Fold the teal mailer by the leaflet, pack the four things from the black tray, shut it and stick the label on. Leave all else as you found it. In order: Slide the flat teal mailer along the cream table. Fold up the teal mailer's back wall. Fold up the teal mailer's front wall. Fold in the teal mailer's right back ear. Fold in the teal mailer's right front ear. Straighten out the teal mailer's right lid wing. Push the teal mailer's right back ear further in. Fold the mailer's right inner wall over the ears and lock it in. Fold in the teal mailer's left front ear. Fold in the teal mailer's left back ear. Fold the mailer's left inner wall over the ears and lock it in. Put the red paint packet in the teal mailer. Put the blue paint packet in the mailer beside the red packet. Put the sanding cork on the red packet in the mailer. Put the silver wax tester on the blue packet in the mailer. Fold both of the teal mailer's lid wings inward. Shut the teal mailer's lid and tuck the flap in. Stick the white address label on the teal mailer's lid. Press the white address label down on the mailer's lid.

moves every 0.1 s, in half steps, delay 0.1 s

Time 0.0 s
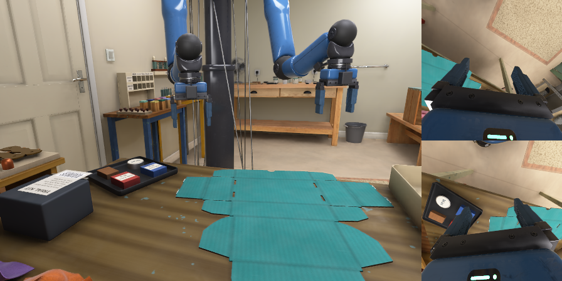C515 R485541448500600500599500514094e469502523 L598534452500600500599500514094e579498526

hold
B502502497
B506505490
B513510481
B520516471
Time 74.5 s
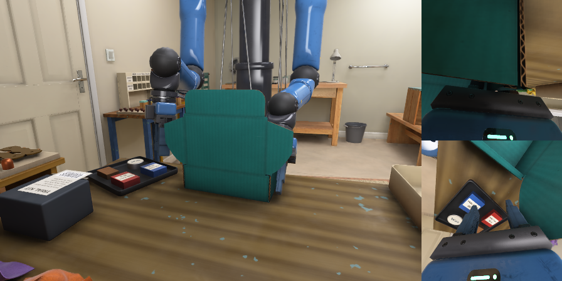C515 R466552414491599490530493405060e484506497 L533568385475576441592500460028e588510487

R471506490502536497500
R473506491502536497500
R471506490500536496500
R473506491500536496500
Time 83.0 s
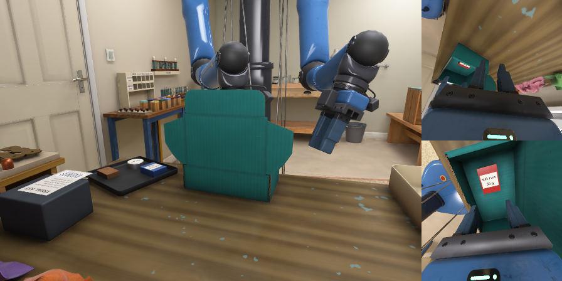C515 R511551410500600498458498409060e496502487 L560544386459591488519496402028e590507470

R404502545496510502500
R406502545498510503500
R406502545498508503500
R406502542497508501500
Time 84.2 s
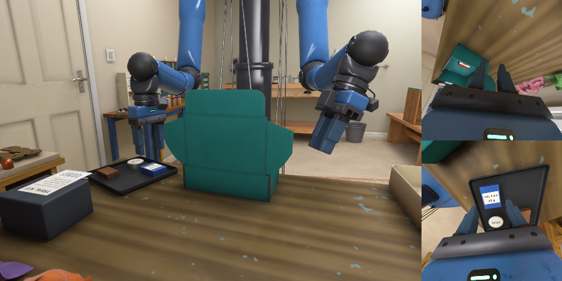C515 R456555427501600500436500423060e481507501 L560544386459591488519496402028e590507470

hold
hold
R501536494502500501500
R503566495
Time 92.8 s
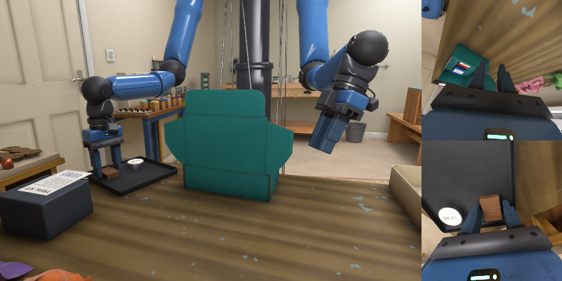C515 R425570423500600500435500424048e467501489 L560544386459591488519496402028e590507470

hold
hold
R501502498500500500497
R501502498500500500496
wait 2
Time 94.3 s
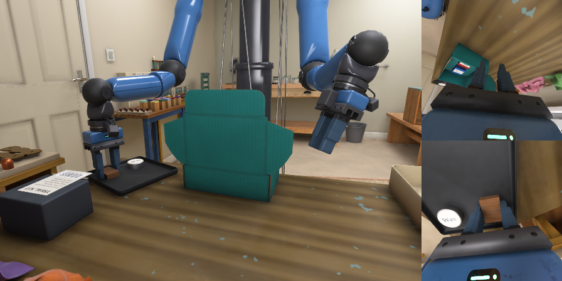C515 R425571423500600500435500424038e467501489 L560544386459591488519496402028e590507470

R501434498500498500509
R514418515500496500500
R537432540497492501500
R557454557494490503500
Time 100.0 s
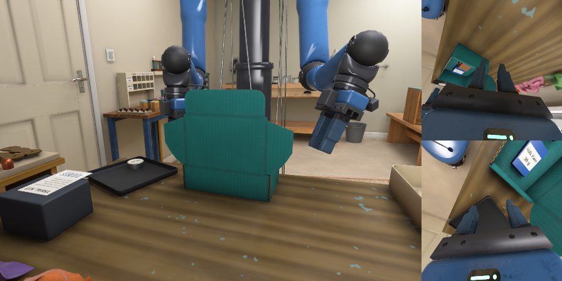C515 R474551427497600494547496412062e486508506 L560544386459591488519496402028e590507470

R431502531501464503500
R434502529500464504500
R442504524500464504500
R452504518501462503500
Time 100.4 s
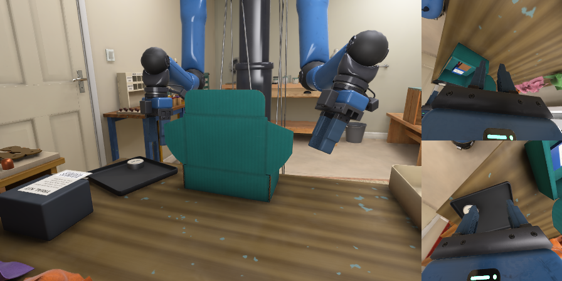C515 R459551434497600493570497428062e484509512 L560544386459591488519496402028e590507470

R461506514502462501500
R468506511503464502500
R473508507504464500500
R476508505504464500500
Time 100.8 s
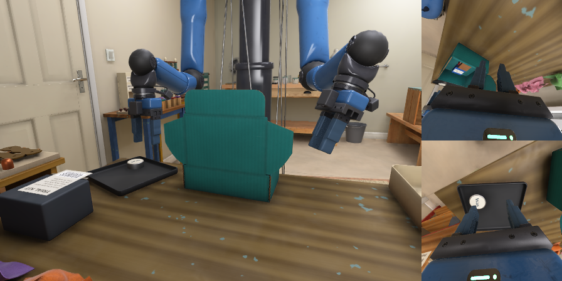C515 R450552438498600493587498451062e483509513 L560544386459591488519496402028e590507470

R479508504503464502500
R482508503503464502500
R483506502504464500500
R484506500504464500500
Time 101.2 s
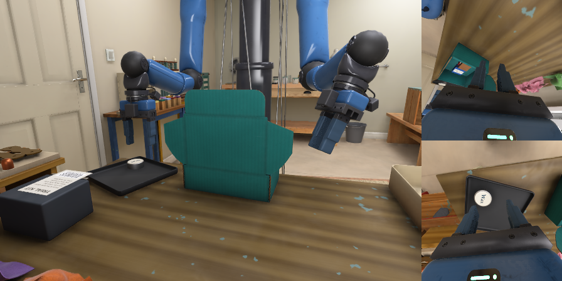C515 R445553439500600496597499477062e482509511 L560544386459591488519496402028e590507470

R485508503504464500500
R484508504504464500500
R483508502504464500500
R487506502503474502500
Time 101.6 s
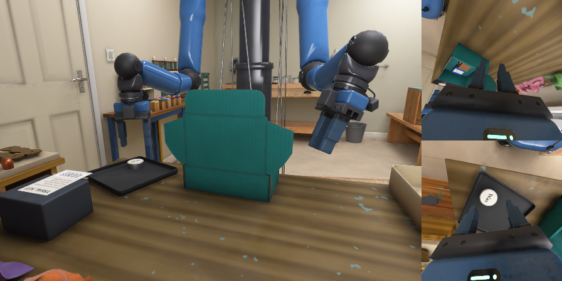C515 R442554440501600499600499505062e480508509 L560544386459591488519496402028e590507470

R496504500502488501500
hold
hold
hold
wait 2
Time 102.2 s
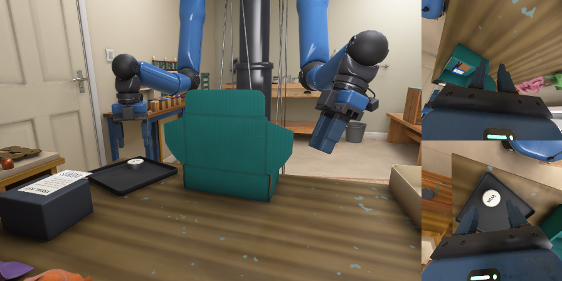C515 R440555441500600500599500514062e479508508 L560544386459591488519496402028e590507470

R501500498
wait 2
R501502498
hold
R501508498
R502534497
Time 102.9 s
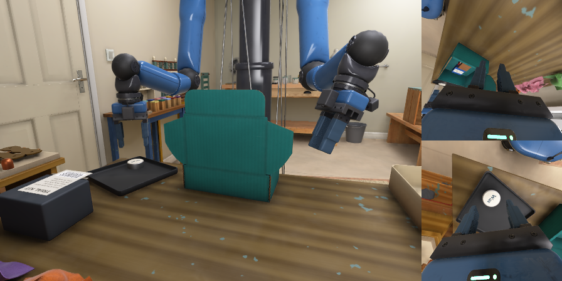C515 R440555441500600500599500513062e479508508 L560544386459591488519496402028e590507470

R500560496
R500560496
R502546497
R501536498499500502500
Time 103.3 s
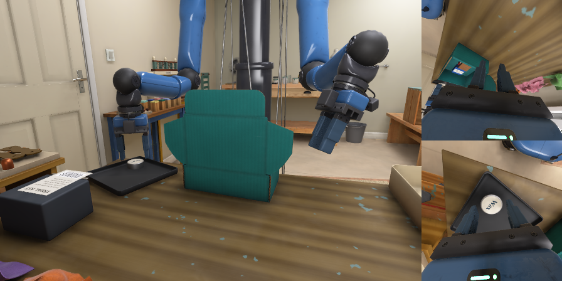C515 R440565441500600500599499513062e480508509 L560544386459591488519496402028e590507470

R501530498
R501518498
hold
hold
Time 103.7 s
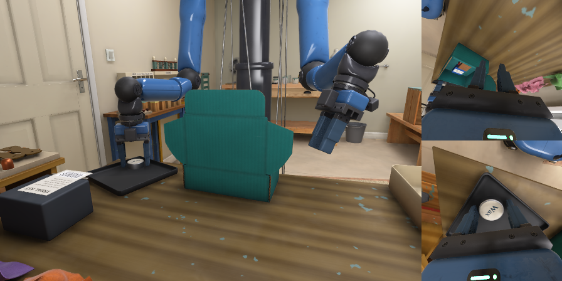C515 R440570441500600500599500514062e480508509 L560544386459591488519496402028e590507470

R502502497500500500497
R502502497500500500496
R501502498
hold
R501502498500500500497
hold
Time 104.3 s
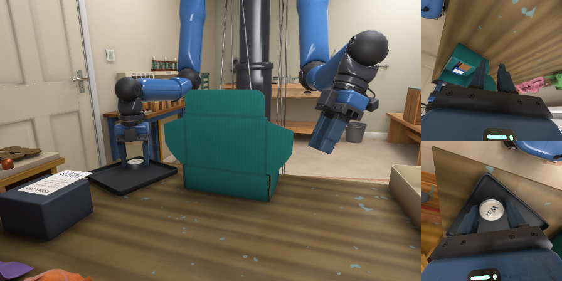C515 R440570441500600500599500514055e480508509 L560544386459591488519496402028e590507470

R502502497502500501497
hold
R501502498500500500497
hold
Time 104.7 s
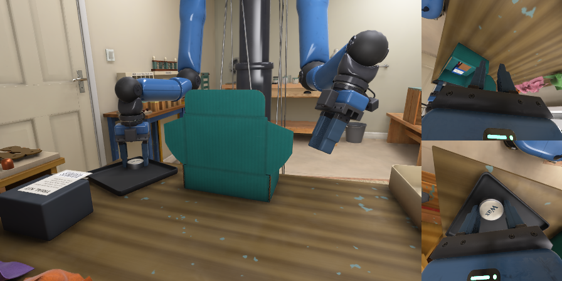C515 R440570441500600500599500514050e480508509 L560544386459591488519496402028e590507470

R501496498
R502460497
R505424496500502500500
R525418494497512501500
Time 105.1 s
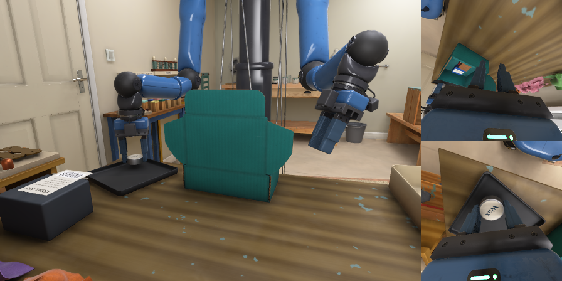C515 R440564441500600500599500513050e480509509 L560544386459591488519496402028e590507470

R547434488492522502500
R568456479492526502500
R582476471495528501500
R585490462497524501500
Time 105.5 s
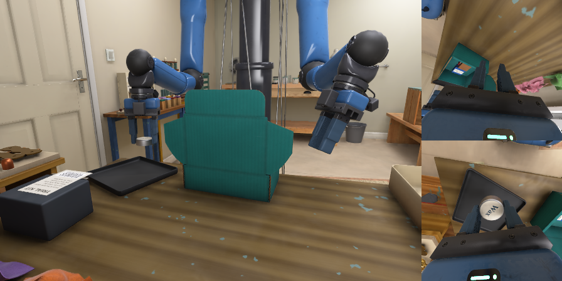C515 R452551438498600495600502497050e483509512 L560544386459591488519496402028e590507470

R588498457500520500500
R588504452502518497500
R588506452503516495500
R587506454505516496500
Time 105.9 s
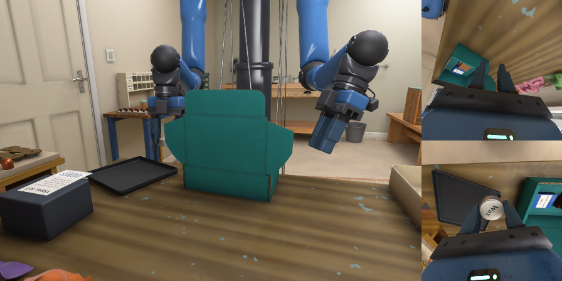C515 R471550428497600495598502481050e485509508 L560544386459591488519496402028e590507470

R588504452504514498500
R588504452504514498500
R588506452502516497500
R588506452502516497500
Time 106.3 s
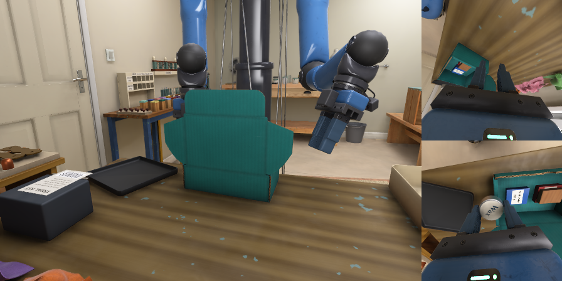C515 R490551419498600498595501470050e488506498 L560544386459591488519496402028e590507470

R582504455504514498500
R549504471
R516502489501502498500
hold
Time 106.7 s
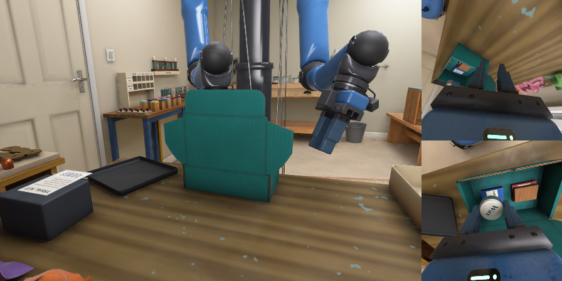C515 R504551411499600500593501462050e493503488 L560544386459591488519496402028e590507470

hold
hold
hold
R502528497
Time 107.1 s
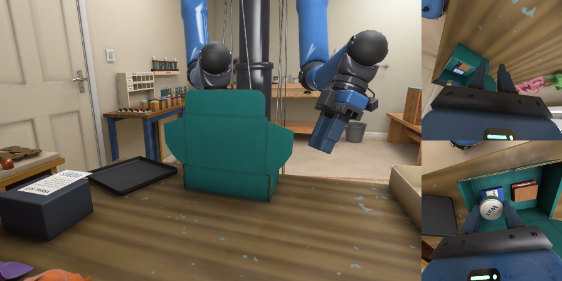C515 R503551412500600500593500462050e493503488 L560544386459591488519496402028e590507470

R502554497498500499500
R500558496
R499550497
R499540497
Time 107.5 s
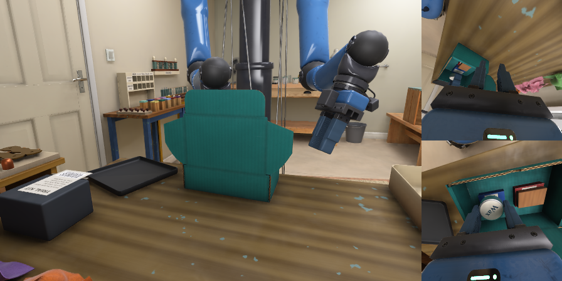C515 R503561411500600500593500462050e493503489 L560544386459591488519496402028e590507470

R502530497500500500509
R502516497
hold
hold
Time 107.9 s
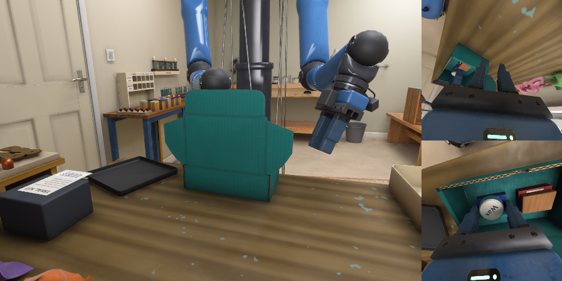C515 R503566411500600500593499462059e493503489 L560544386459591488519496402028e590507470

R501496498
R503456499
R500420500499498502497
R486430508496484502500
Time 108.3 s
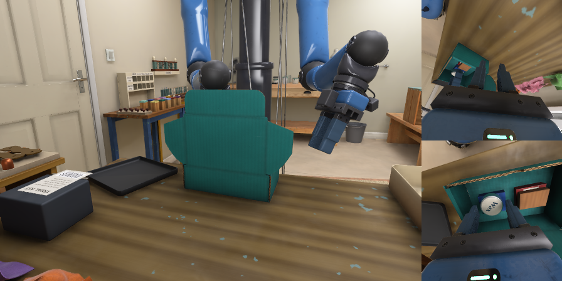C515 R503559411500600499593499462059e493503489 L560544386459591488519496402028e590507470

R474462517492472502500
R466482519490466501500
R462490517490464501500
R465492516489464503497
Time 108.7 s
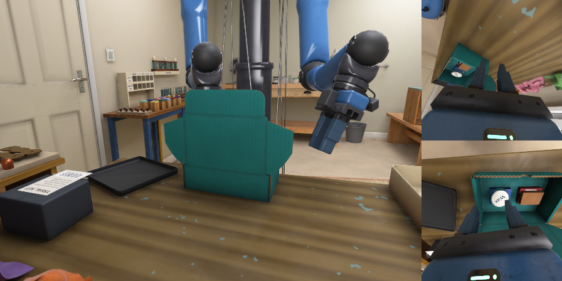C515 R497550415500600492599498483056e491505495 L560544386459591488519496402028e590507470

R465492516489464503500
R465494516489464503497
R467494517489464503500
R465492516489464503497
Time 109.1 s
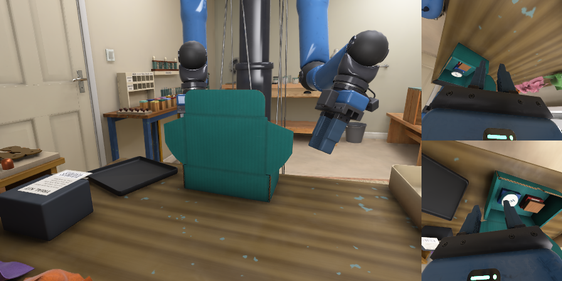C515 R489548420502599484599500511050e488508504 L560544386459591488519496402028e590507470

R465492516489464503500
R465492512490464501497
R466490506491462499500 L500504496500502500500
R470488499493462500497 L492496486502514497500
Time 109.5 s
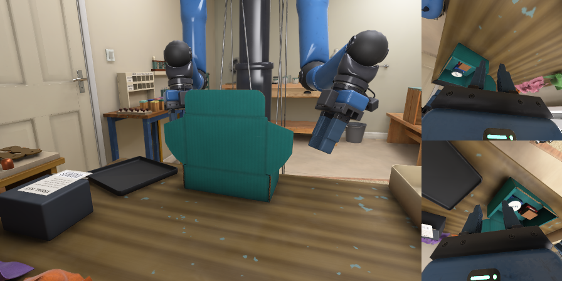C515 R481545423507597477592503538044e487509511 L560544386459591488518496402028e590507470

R473488491496464500500 L484486476503526495500
R472486481497462498497 L481482473501528494500
R472484477497462498500 L481484473501530494500
R476480470499462497497 L481482473501530494500
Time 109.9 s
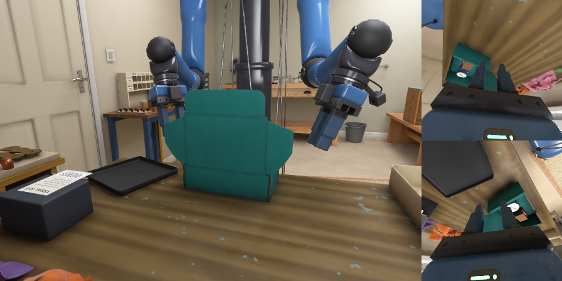C515 R474541421515596476577504563038e485509509 L556541382462592497500496400028e588504462

R479480465501462498500 L481482473502530492500
R479480460501462498497 L480482474502530492500
R479480457502464497500 L481482473503530495500
R479478457502464497497 L481484473503530495500
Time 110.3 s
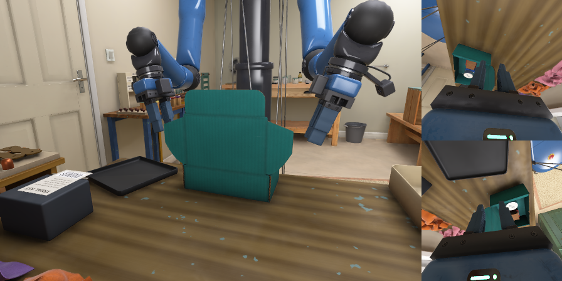C515 R469537414524595482556502583032e480506497 L552536377467594506477499403028e585499450

R481480461502466497500 L483484474501526494500
R489488475502478497500 L490490485500516496500
hold
hold
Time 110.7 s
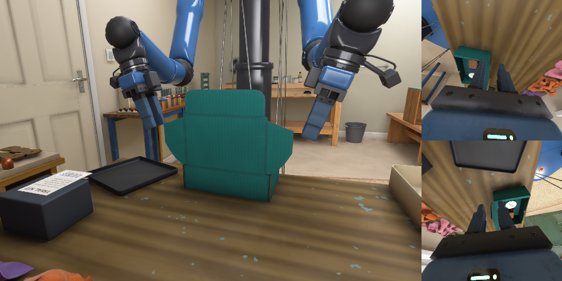C515 R466533407529595489538499593029e475500485 L548533373472595513461501408028e581493441

L504502498
hold
hold
R500504496 L501506494
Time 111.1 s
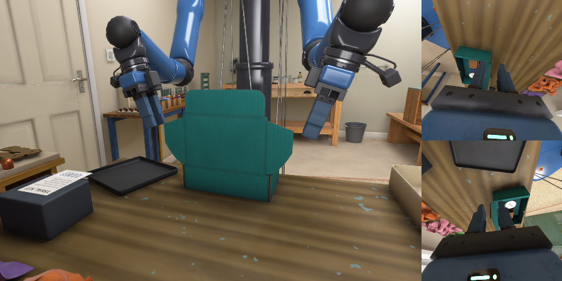C515 R466533408529595488538500592029e475500485 L549532373472595512462500408028e581493441

R500504496
hold
R502502497
hold
